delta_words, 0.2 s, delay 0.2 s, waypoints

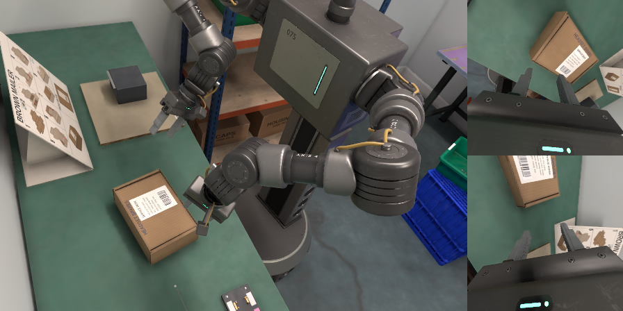R -84 778 717, -50 79 -36, -63 -62 -47, 60. L 34 785 467, -23 95 22, -85 -30 44, 50. Camera 973, 12 76 64, 99 -16 0

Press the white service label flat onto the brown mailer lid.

R right 1 tipaway 0 L right 8 up 4 near 8 tipaway 0
